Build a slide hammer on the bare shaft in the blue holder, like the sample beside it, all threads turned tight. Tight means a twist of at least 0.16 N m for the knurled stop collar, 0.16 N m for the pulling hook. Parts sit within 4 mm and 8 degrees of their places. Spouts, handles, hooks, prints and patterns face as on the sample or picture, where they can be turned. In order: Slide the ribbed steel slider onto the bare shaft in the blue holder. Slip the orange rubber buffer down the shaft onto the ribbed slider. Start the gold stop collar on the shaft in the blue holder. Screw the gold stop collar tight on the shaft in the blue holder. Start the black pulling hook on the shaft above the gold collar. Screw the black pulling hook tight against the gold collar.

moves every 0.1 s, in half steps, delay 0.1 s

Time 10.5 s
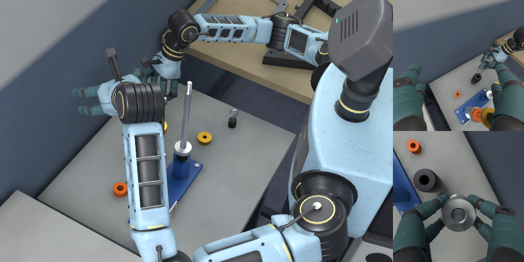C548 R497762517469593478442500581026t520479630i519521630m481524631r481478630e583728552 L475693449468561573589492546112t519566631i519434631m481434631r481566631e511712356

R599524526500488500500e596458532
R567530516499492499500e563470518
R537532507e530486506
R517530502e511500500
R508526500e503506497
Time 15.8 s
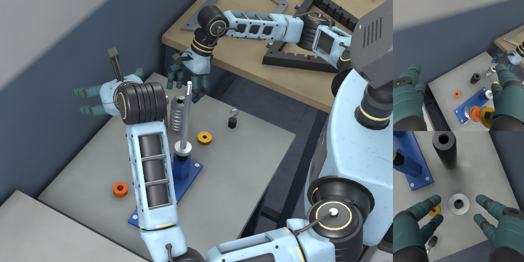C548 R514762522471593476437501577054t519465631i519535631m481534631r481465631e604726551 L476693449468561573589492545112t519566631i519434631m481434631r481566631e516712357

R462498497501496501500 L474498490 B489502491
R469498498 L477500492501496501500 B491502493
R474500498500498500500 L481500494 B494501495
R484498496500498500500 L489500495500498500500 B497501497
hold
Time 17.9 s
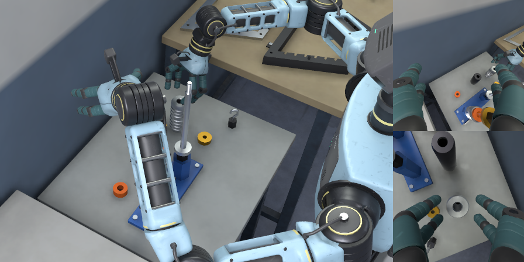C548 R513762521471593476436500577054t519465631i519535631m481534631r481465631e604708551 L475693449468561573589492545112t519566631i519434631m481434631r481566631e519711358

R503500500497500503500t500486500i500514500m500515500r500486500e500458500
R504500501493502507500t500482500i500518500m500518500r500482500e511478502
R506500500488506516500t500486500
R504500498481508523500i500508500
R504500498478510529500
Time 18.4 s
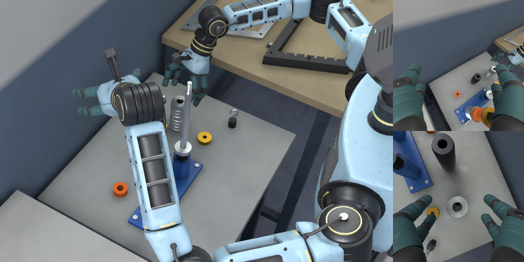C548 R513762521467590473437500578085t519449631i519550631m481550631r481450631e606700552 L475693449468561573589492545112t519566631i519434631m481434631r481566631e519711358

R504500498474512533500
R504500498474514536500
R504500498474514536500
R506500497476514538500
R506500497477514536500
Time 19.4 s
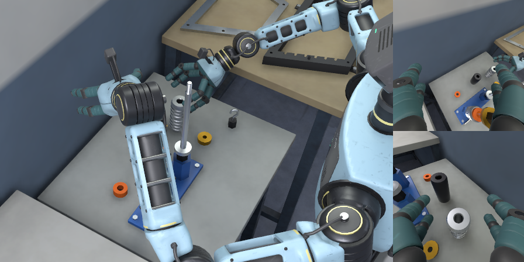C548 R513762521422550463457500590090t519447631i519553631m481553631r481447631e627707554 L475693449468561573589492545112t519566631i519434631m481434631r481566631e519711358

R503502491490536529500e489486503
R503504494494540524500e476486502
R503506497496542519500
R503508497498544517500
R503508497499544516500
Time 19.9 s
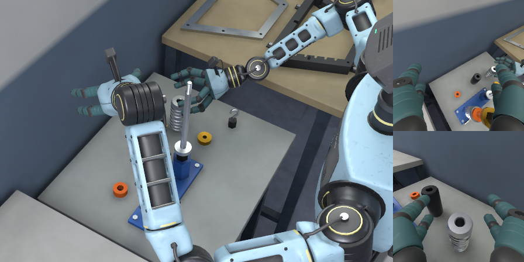C548 R513763520406531484483500599090t519447631i519553631m481553631r481447631e625706554 L475693449468561573589492545112t519566631i519434631m481434631r481566631e519711358

R503508494501544517500
R503508494502544516500
R501508493502544516500
R500506494502544516500
R500506494503542514500
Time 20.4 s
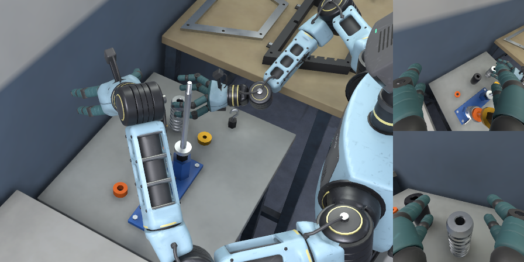C548 R513764520403520515515500599090t519447631i519553631m481553631r481447631e615711553 L475693449468561573589492545112t519566631i519434631m481434631r481566631e519711358

R501506496505540515500
R501504496505534513500
R501504496503526508500
R501502496503516506500
hold
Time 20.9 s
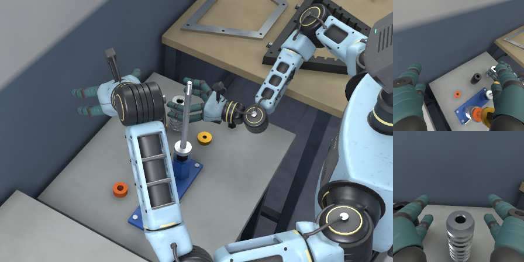C548 R513766520409510541541500591090t519447631i519553631m481553631r481447631e603719548 L475693449468561573589492545112t519566631i519434631m481434631r481566631e519711358

hold
hold
R492510506t500503500i500498500m500498500r500503500
R481526512t500513500i500488500m500488500r500513500
R471540517
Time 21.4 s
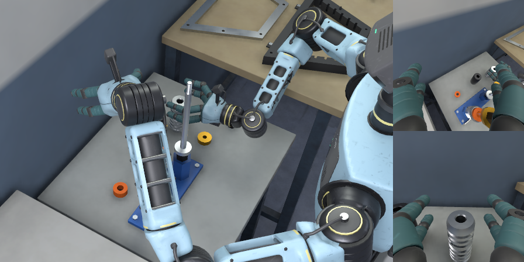C548 R513766520411509544544500590089t519448631i519553631m481552631r481448631e601720547 L475693449468561573589492545112t519566631i519434631m481434631r481566631e519711358

R467546521499502501500t500512500i500488500m500488500r500513500
R465548520t500510500i500488500m500488500r500512500e470516480
R467546518t500505500i500490500m500495500r500505500
R469540515t500504500i500495500m500495500r500505500
R476534511i500497500m500497500r500503500
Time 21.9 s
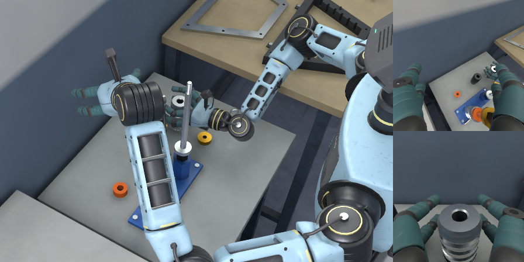C548 R505776524411508545545500589054t519466631i519536631m481536631r481465631e595724543 L475693449468561573589492545112t519566631i519434631m481434631r481566631e519711358

R486520506t500509499i500488498m500486498r500514498
R494510503t500503499i500494499m500495499r500505499
Rt500499500i500501500m500501500r500498500
Rm500504501
Rr500496501
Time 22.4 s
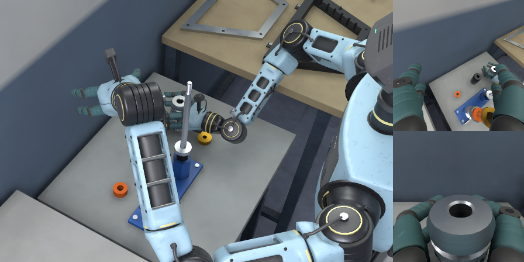C548 R502781526411508545545500589042t519470630i519528630m481529630r481472630e593726541 L475693449468561573589492545112t519566631i519434631m481434631r481566631e519711358

hold
Rt500516500r500509501
Rt500518499r500516497
Rt500524493r500516497
Rt500526488r500516496
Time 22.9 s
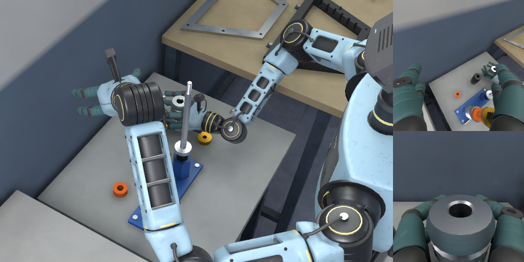C548 R502781526411508545545500589036t519480631i519532631m481532631r481475631e593726541 L475693449468561573589492545112t519566631i519434631m481434631r481566631e519711358

Rt500524486r500515495
Rt500520486r500515494
Rt500517487r500514493
Rt500515486r500513492
Rt500514485r500513491
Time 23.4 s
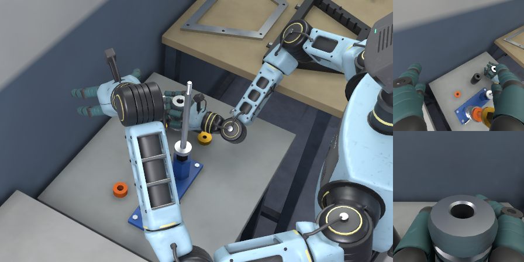C548 R502781526411508545545500589002t519514613i519532631m481532631r481498623e593726541 L475693449468561573589492545112t519566631i519434631m481434631r481566631e519711358

Rt500513485r500512491
Rt500512485r500511490
Rt500512486r500511489
Rt500512486r500510489
Rm500501500r500510489
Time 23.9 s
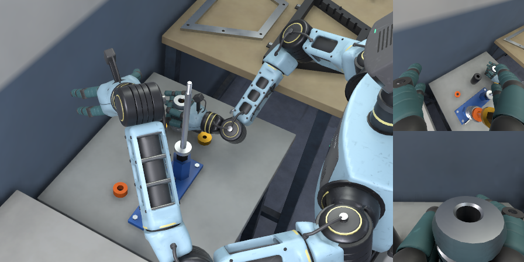C548 R502781526411508545545500589000t519522606i519534631m481532631r481514612e593726541 L475693449468561573589492545112t519566631i519434631m481434631r481566631e519711358

R504496501t500512485i500498500r500509489
R504480501499498499500
R504458501499496499500
R498420496500492500500
R498390487499488499500
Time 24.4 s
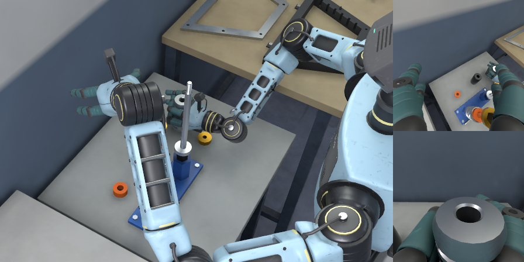C548 R502779526411508544545501590000t519523606i519534631m481533631r481516609e594725542 L474694449468561573589492545112t519566631i519434631m481434631r481566631e519711358

R495368476499482499500
R490360466496478499500t500502495
R489358459496474499500t500503493
R487360455496472499500t500504490e533434523
R490362452496470499500t500507487e532436519 Le500504503
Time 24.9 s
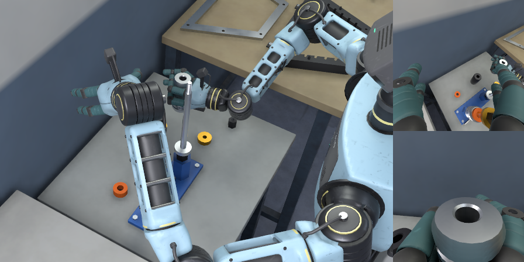C548 R500754521406508533533502594000t519522607i519533631m481533631r481516609e601713549 L475693449468561573589492545112t519566631i519434631m481434631r481566631e519711358

R493364449496468499500t500510486m500499500e533442514
R497368445497468497500t500512484e532446513
R501368443499468499500e530448509 Le499500504
R505372439501466499500e527446506
R509374435501464499500t500503498e521444501
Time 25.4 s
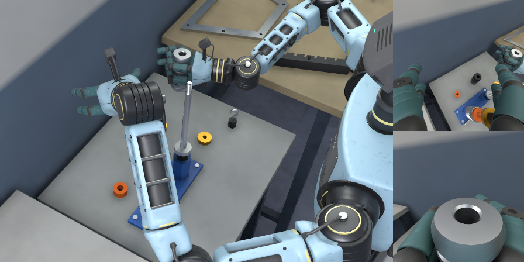C548 R498727510401507511511505599000t519523605i519533631m481533631r481517608e608701552 L475693449468561573589492545112t519566631i519434631m481434631r481566631e519711358

R516378430504464498500t500504497e521430498
R520380426504464498500t500506494e518418492
R523382426506464500500t500509490e518412487
R523386423504464501500t500510486e515410481
R521402416504464501500t500511483e505416477
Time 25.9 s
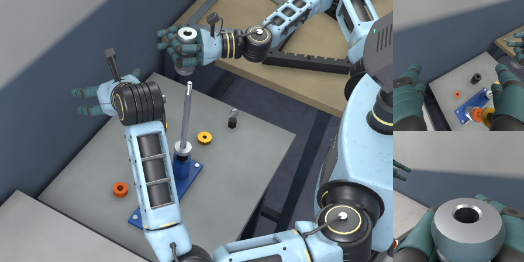C548 R500701495401505485485503599000t519522607i519533631m481533631r481517608e613687552 L475693449468561573589492545112t519566631i519434631m481434631r481566631e519711358

R518420407506466500500e491424472
R514450400504470498500e472440471
R509478402503474497500t500502497e461454472
R506504426503482497500t500503495e461470477
R504520455t500505493e471486487
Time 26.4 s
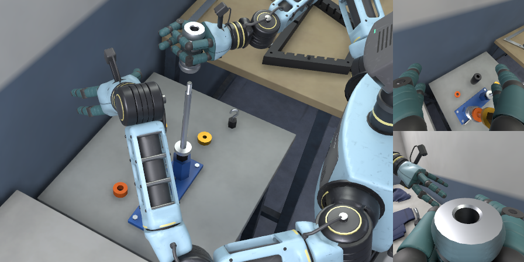C548 R504687475408503462462500593000t519523606i519533631m481533631r481517608e611674547 L475693449468561573589492545112t519566631i519434631m481434631r481566631e518711358

R504518481t500508490e483494492
R503510494501498496500t500510487e493494496
Rt499511484e498490496
hold
R504496498504500496500
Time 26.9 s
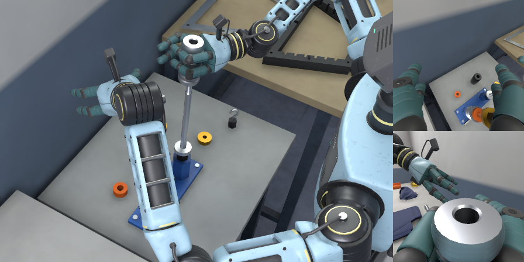C548 R504690469409503458458501591000t518523606i519533631m481533631r481518607e607674546 L475693449468561573589492545112t519566631i519434631m481434631r481566631e519711358

R504496498505500494500t501502497
Rt502504496
Rt503505493
Rt502508490
R503500497t501510486
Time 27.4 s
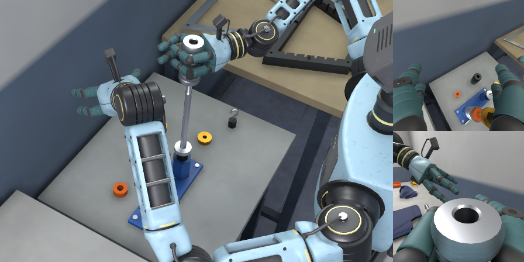C548 R504690469409504458458500591000t520522607i519533631m481533631r481518607e607673546 L475693449468561573589492545112t519566631i519434631m481434631r481566631e519711358

R503508497503500494500t499511484
R504514496
R504518496
R503514497t497502497
Rt496503496
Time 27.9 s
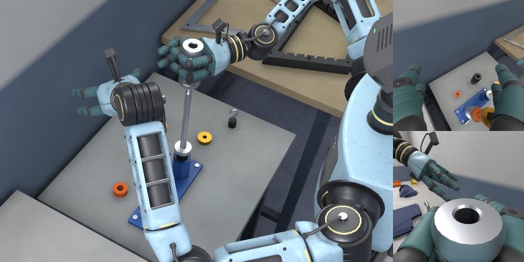C548 R504693469409505458458501591000t520523606i519533631m481533631r481518607e606674546 L475693449468561573589492545112t519566631i519434631m481434631r481566631e519711358

Rt496505493
Rt498508490
Rt501510487
R504496498t504511484
hold
hold
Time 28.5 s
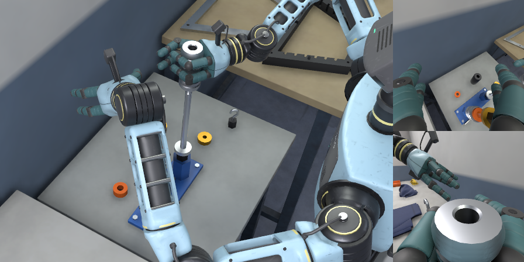C548 R504694469409505458458501591000t517523606i519533631m481533631r481518607e606675546 L475693449468561573589492545112t519566631i519434631m481434631r481566631e519711358

R506496497t500502498
R506498497t499503497
Rt498504495
Rt498507491
Rt499509487
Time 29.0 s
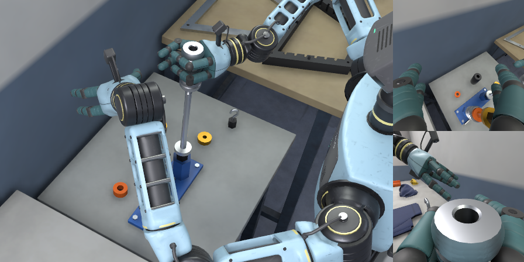C548 R504694469409505458458501591000t517522607i519533631m481533631r481518607e606675546 L475693449468561573589492545112t519566631i519434631m481434631r481566631e519711358

Rt500510484
hold
R504498498
R504512498
R504530498
R504556498
R503576500
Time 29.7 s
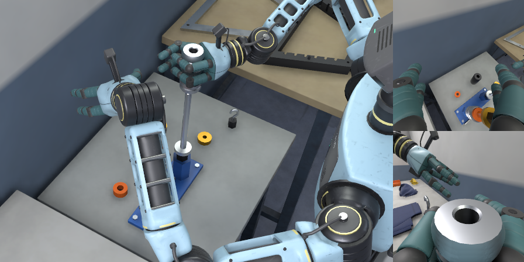C548 R504697469409505458458500591000t517523605i519533631m481533631r481518607e605677547 L475693449468561573589492545112t519566631i519434631m481434631r481566631e519711358

R503592497
R504598498t503503498
R504600498t504504496
R504600498t504506494
R504600498t502508490
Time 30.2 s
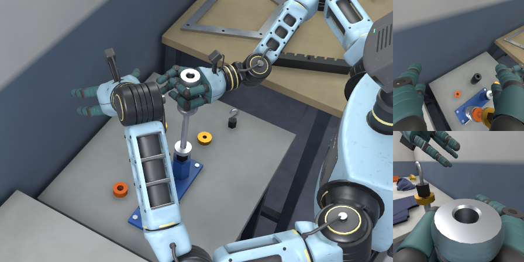C548 R504716469409505458458500591000t519522607i519533631m481533631r481518607e600690549 L475693449468561573589492545112t519566631i519434631m481434631r481566631e519711358

R504600498t499510487e477560492
R507600498t497511484e477556492 Le500502503
R506596497e480550489
R506580500e481538488
R504564498t499502497e484532488
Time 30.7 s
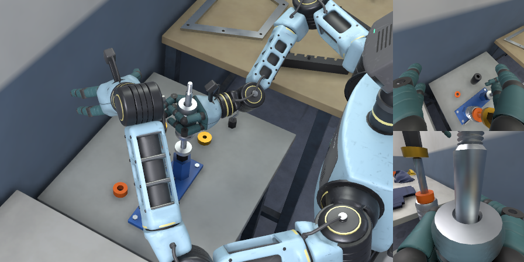C548 R504739469409505458458500591000t519524606i519533631m481533631r481518607e596704548 L475693449468561573589492545112t519566631i519434631m481434631r481566631e519711358

R504542498t499503495e487516491
R506526500t499504493e491510492
R506512500t500507490e493502493
Rt501509488e496498496
Rt501510486e494496497
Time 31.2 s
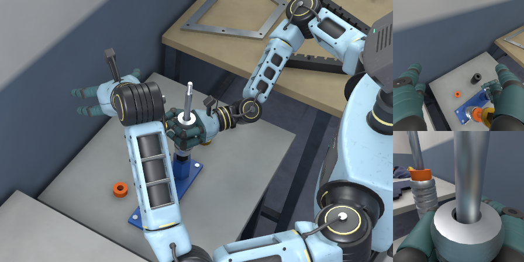C548 R504749469409504458458500591000t518522606i519533631m481533631r481518607e594709546 L475693449468561573589492545112t519566631i519434631m481434631r481566631e519711358

Re494496497
Re494496497
Re494498497
Re494498497
Re494498497
Rt500488514i500514500m500514500r500493509e494498497
Rt500479519i500517500m500517500r500489511e494498497
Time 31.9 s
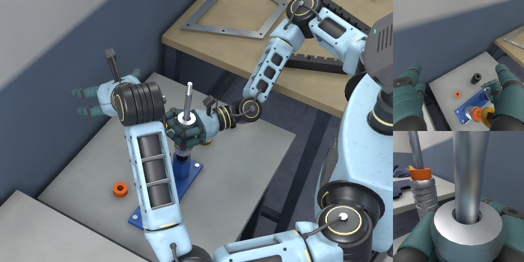C548 R504749469410505458458500591000t519523606i519533631m481533631r481518607e594709546 L475693449468561573589492545112t519566631i519434631m481434631r481566631e519711358

Rt500478518i500517499m500517499r500489510e494498497
Rt500478512i500516497m500516497r500487509e493498496
R501504499499500501500t500476509i500509498m500503499r500487508e493500496
Rt500477507i500499500m500494501r500486508
Rt500478504i500492501m500490502r500486507
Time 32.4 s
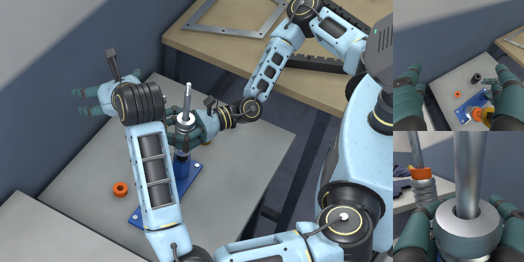C548 R505749469410506458458500591052t519488630i519555629m481553630r481500622e594709546 L475693449468561573589492545112t519566631i519434631m481434631r481566631e518711358

Rt500480501m500492501r500485506
Rt500481499m500492500r500485505
Rt500484498m500495500r500484504
Rm500499500r500484503
Rr500484502
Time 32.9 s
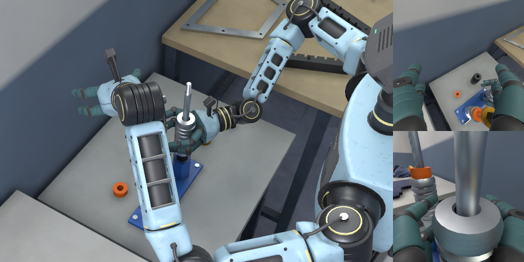C548 R505750469410505458457500591074t519458632i519547630m481542631r481479631e593709546 L475693449468561573589492545112t519566631i519434631m481434631r481566631e519711358

Rm500502500r500483501
Rr500483500
R503498500t500499500i500498501m500503500r500487499 L501502499t500494500i500506500m500506500r500494500
R516496507 L497516503497504500500t500488500i500512500m500512500r500488500
R533496514i500498501r500497499 L493536507497510500500t500488500i500512500m500512500r500488500
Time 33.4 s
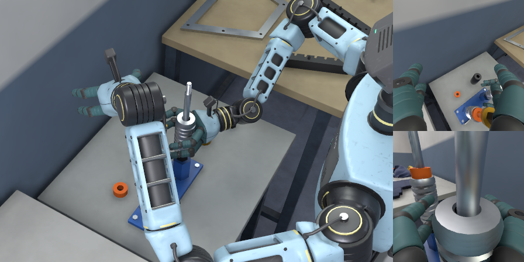C548 R505750469410505458457500591076t519455631i519546631m481544631r481456632e593709546 L475694449468561573589492545109t519562631i519437631m481437631r481563631e519711358

R557494526 L486564515493518499500t500489500i500511500m500511500r500489500
R576492536 L481590520490524499500t500489500i500511500m500511500r500489500
R589490542 L480612525489528500500t500489500i500511500m500511500r500489500
R594490546501498499500e624498528 L480624525487530502500t500489500i500511500m500511500r500489500
R585490552505494491500i500501500e642494521 L484628523489530503500t500495500i500511500m500511500r500489500
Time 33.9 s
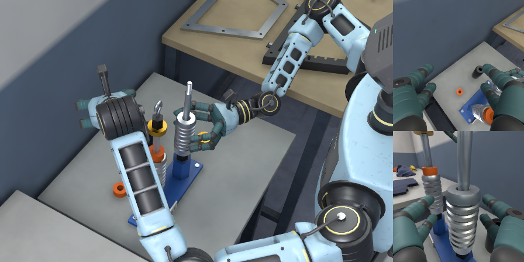C548 R519748476410506458458500591075t519454631i519545631m481545631r481455631e607708551 L471711453480565573595494531073t519543631i519455631m481455631r481545631e519716360

R568490559509488481500e647486509 L489630520489530503500t500496500i500504500m500504500r500496500
R544492558513482474500e624482499 L495632517492530503500t500496500i500504500m500504500r500496500
R526496554517478470500 L500632514492530503500i500505499m500505499r500495499
R512500552520480467500 L506634511492530503500t500489498i500518497m500518497r500482497
R506504549524482465500 L512632508494530503500t500496499i500506499m500506499r500494499
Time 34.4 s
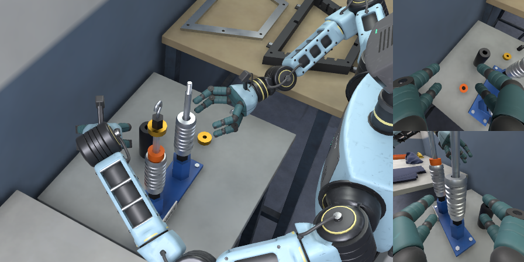C548 R530747487417523449448500585075t519454631i519546631m481545631r481455631e634705553 L469740457495570571600498509056t519536631i519464631m481464631r481536631e521725364

R504508545524484465500 L519632506494528503500t500502500i500497500m500497500r500503500
R506512541524486465500 L523630502497526503500i500492501m500492501r500508501
R506516538526488467500 L527624501497526503500
R506520538526490467500 L525614499499524501500
R504520537529492467500 L523590499499518501500
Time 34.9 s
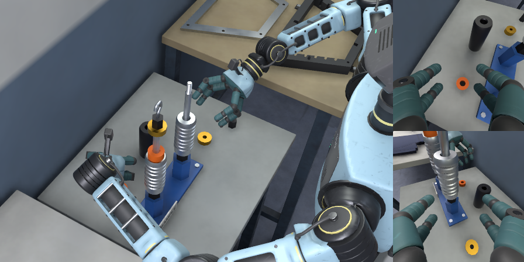C548 R532750497432552447439500579075t519454631i519546631m481545631r481455631e638703553 L474768459509572568599499488055t519536631i519465631m481465631r481535631e524733368

R504522537529492467500 L517564499499512501500
R503520535529492467500 L511534500
R504520534529490467500
R502520532529492469500 L503504497
R504518528526492472500
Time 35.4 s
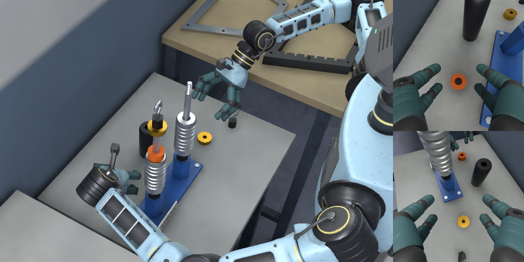C548 R533756505452576456433501575075t519454631i519546631m481545631r481455631e632701554 L476779459513573567598500480055t519536631i519464631m481464631r481536631e526737370

R504514523522494479500
R502508516515496484500
R502504507
R501502501504498496500 L501498499500502500500
hold
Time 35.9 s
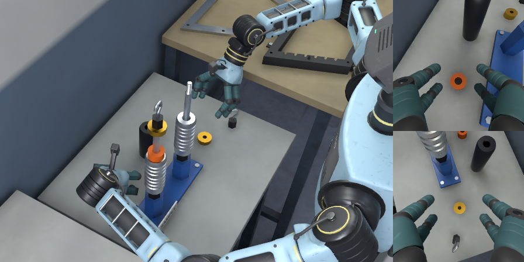C548 R533759509464587465431501572075t519454631i519546631m481545631r481455631e625699554 L476779459513573567598500480055t519536631i519464631m481464631r481536631e526737370

hold
hold
R501498499
hold
hold
R500498497 L503496497
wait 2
R501498499
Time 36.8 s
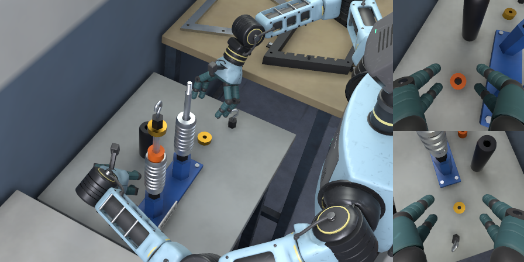C548 R533759509465587465430500572075t519454631i519546631m481545631r481455631e624699554 L477779459514573567598500480055t519536631i519464631m481464631r481536631e526737370

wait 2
L502512504t500497500i500505500m500505500r500495500
L502528510t500488498i500518497m500518497r500482497
L503542514t500495499i500508499m500508499r500492499
L505548518t500501500i500498500m500498500r500502500
L505546515t500504501
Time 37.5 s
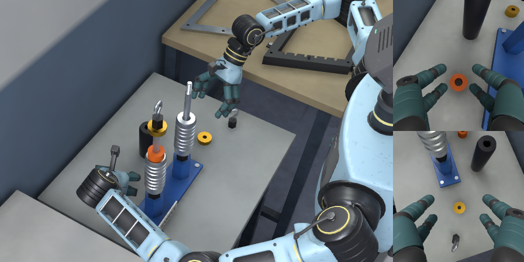C548 R533759509465587465430500572075t519454631i519546631m481545631r481455631e624699554 L477783460514573567598500480037t519528630i519475630m481475630r481525630e527738373

L505538513
L503524506
L503510503
hold
hold
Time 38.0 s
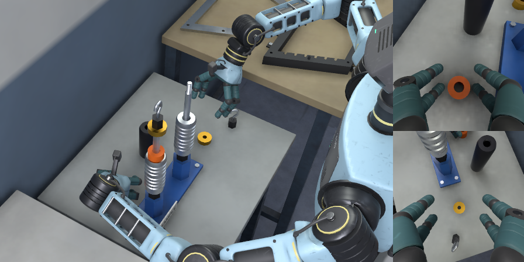C548 R533759509465587465430500572075t519454631i519546631m481545631r481455631e624699554 L477790463514573567598500480048t519532631i519468631m481468631r481532631e527739377

L501498499500498500500
hold
hold
hold
Lt500490500i500510500m500510500r500490500
Lt500493499i500511499m500511499r500489499
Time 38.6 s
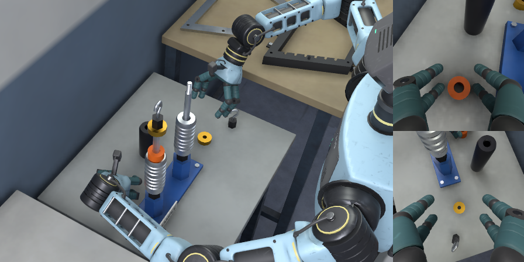C548 R533759509465587465430500572075t519454631i519546631m481545631r481455631e624699554 L477790463513573567598500480048t519532631i519468631m481468631r481532631e528739377

Lt500497500i500503500m500503500r500497500
Lt500496500i500504500m500504500r500496500
Lt500491498i500513497m500514497r500486497
Lt500481493i500529488m500529488r500471488
Lt500477489i500535481m500538480r500462480
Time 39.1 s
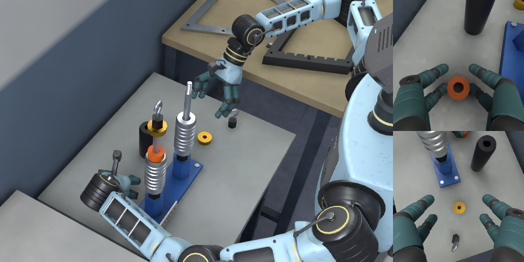C548 R533759509465587465430500572075t519454631i519546631m481545631r481455631e624699554 L477790463513573567598500480027t519522630i519479630m481476631r481524631e528739377

Lt500488495i500519490m500531485r500469485
L501490499t500513506i500481508m500500501r500500501
L501472499i500479508
L501444501500498500500i500482507
L500412506500496500500m500502501
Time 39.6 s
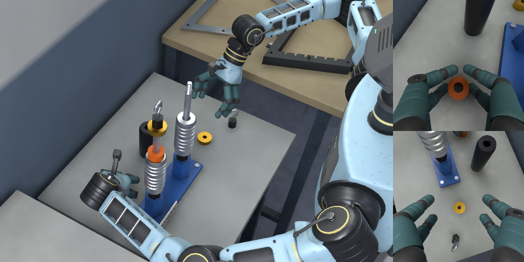C548 R533759509465587465430500572075t519454631i519546631m481545631r481455631e624699554 L477789463513573567598500481015t519518630i519487628m481477631r481523631e527739376

L499390516500494500500r500497500e483472495
L497378524499494499500m500504500r500496500e480464509
L495372534497492497500
L494370538497492497500r500495499
L494370541497492497500m500505498
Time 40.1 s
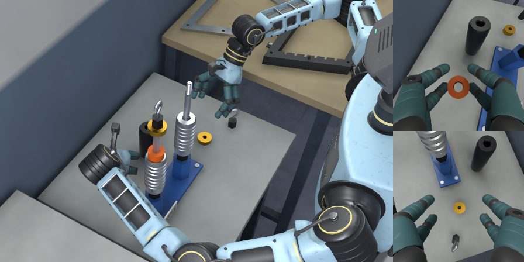C548 R533759509465587465430500572075t519454631i519546631m481545631r481455631e624699554 L476767467511574567599499485027t519522631i519479631m481476632r481524632e524732375

L494370541497492497500r500494499
L496370543497492497500m500506498
L494370541497492497500r500494498
L496372540497492497500m500506498r500493498
L496372540497492497500m500507498
